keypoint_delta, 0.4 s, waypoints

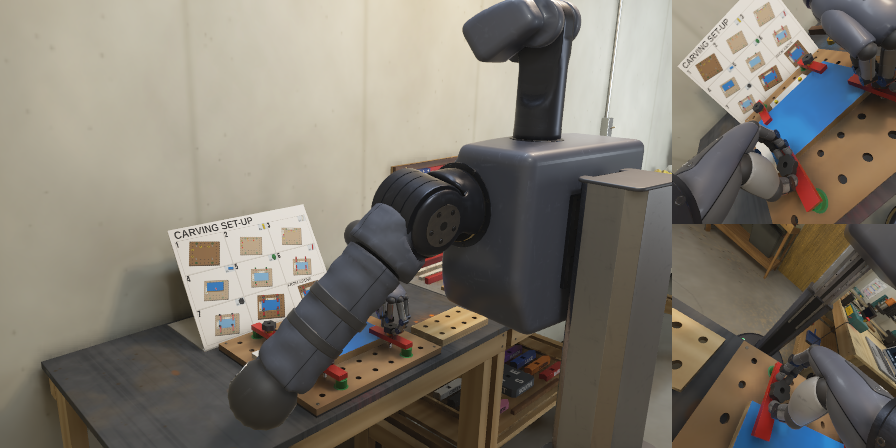R 129 573 1206, -1 100 -1, 60 0 -80, 30, tips 16 22 124, 23 66 126, 7 67 125, -10 40 66, -21 39 60. L -21 573 1074, 1 100 1, 54 0 -84, 29, tips 15 -25 125, 24 -67 126, 6 -70 125, -10 -40 66, -21 -39 59. Base. Camera 628, 0 26 96, 100 0 0

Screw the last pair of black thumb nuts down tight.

R500500499518501489481501513t501522495i499491497m499491497r500500497l500500497 L501500501481500510514501485t502484495i498508497m500508497r500500497l500500497 B500500500
